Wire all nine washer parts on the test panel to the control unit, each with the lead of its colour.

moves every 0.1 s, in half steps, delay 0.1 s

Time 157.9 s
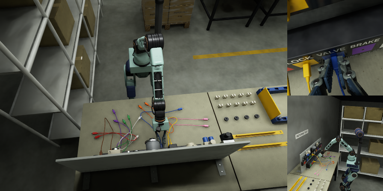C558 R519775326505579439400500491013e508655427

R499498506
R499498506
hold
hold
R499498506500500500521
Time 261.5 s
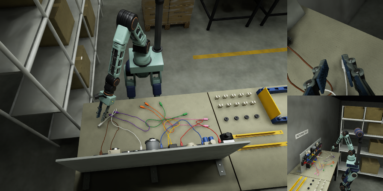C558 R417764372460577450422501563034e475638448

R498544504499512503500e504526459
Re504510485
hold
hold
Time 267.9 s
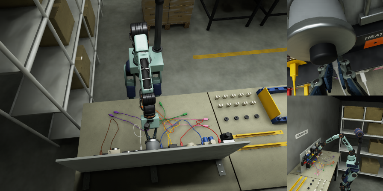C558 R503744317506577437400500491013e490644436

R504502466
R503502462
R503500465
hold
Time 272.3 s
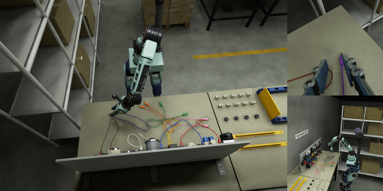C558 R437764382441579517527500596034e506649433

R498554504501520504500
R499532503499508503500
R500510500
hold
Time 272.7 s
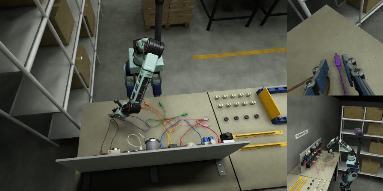C558 R436773383441576526541500591034e508660422

hold
R492516506500500500494
R482532512
R481540511500502500500
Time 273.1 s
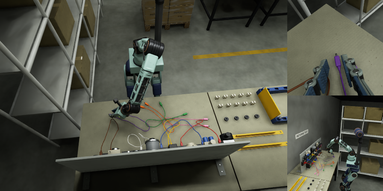C558 R435775384441576526541500591028e508661422

R486540507
R493536504
R498530504
R501518502
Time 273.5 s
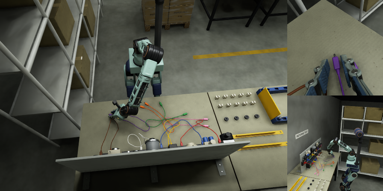C558 R432784386441576527541500591028e507666418

R500506500
hold
R500500500500500500472
hold
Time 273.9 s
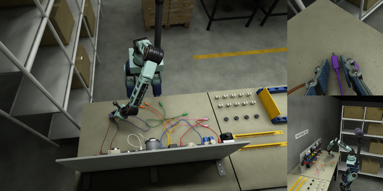C558 R432785386441576526541500591028e507668417

hold
hold
hold
hold
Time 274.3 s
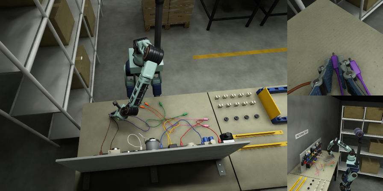C558 R432785386441576527541500591013e507668417

hold
hold
R500472500
R503444498500498500500
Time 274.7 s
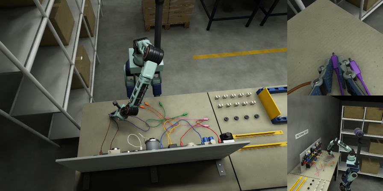C558 R432785386441576527541500591013e507668417

R514426493499486496500
R532422486498470494500e502426564
R555420475497458492500
R576424466499448491500
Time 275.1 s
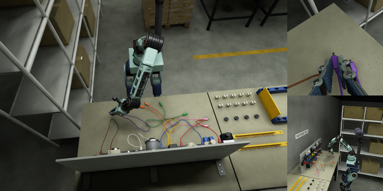C558 R437768383441579516526500597013e508655427

R589432460501442490500
R597438457501438487500
R601444457503438486500
R602450454504438488500
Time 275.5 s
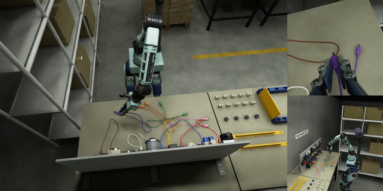C558 R457753374447584489481500598013e507640446

R604450455505436489500
R603446456504436492500
R595440458503438493500
R592432461504440495500
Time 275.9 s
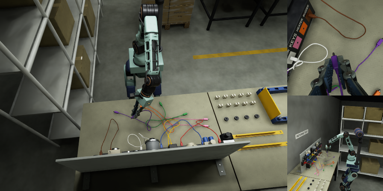C558 R480742364463588470437500578013e503633458

R582422465503446498500
R573412468500450500500
R560402475496452501500
R547392481494454502500
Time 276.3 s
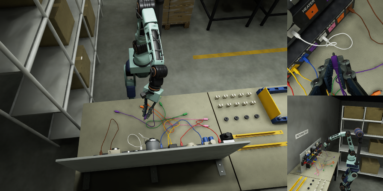C558 R498723357478588459411499546013e499630465

R533384485489458502500
R521382488488462503500
R513378494487466502500
R505376497487472502500
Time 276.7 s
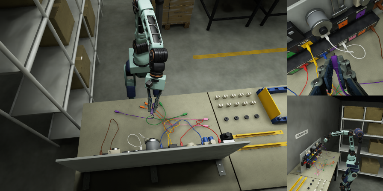C558 R504697354491584447401500516013e494627475

R502378499484476501500
R502378499482478502500
R500384500484482501500
R501388497486486500500
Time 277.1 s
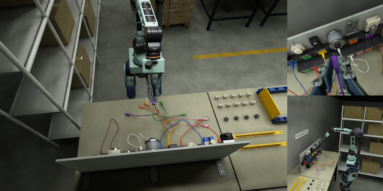C558 R505670354501577436400500498013e490626484

R501394497487490499500
R500404500489494498500
R500414500492496498500
R499420498
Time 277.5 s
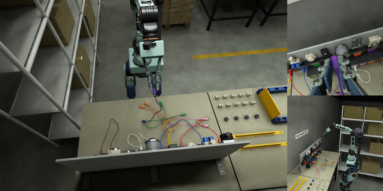C558 R505647354506571430400500492013e489626485

R501428497
R501432497
R499438498
R500444500
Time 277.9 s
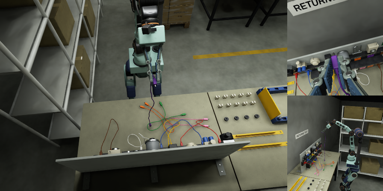C558 R505631353506571430400500491013e491627479

R502450499
R502456499
R499476498
hold
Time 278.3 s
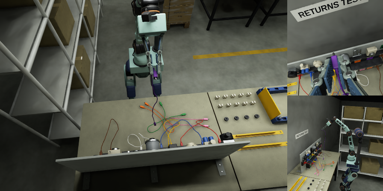C558 R505621353506571430400500491013e493629470

R500498500
hold
hold
hold
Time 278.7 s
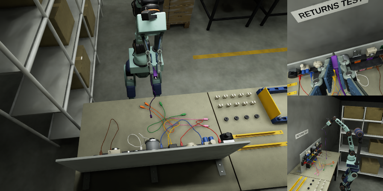C558 R505621353506571430400500491013e494629469

hold
hold
hold
hold
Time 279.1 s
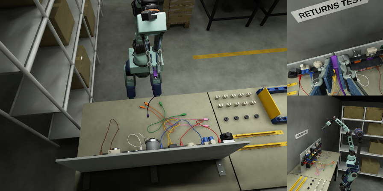C558 R505621353506571430400500491013e494629469

hold
hold
hold
hold
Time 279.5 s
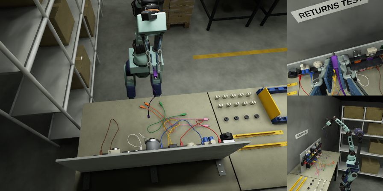C558 R505621353506571430400500491013e494629469

hold
hold
hold
hold
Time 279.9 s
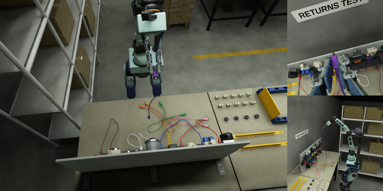C558 R505621353506571430400500491013e494629469

hold
hold
hold
hold
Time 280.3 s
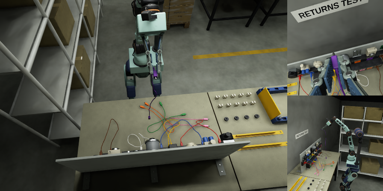C558 R505621353506571430400500491013e494629469

hold
hold
hold
hold
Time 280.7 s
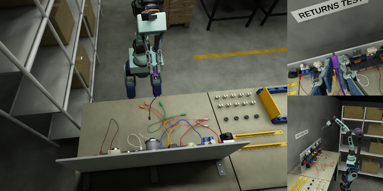C558 R505621353506571430400500491013e494629469

hold
hold
hold
hold
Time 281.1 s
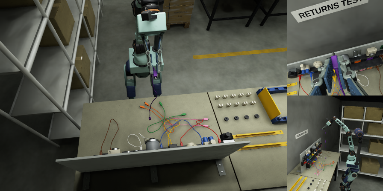C558 R505621353506571430400500491013e494629469

hold
hold
hold
hold
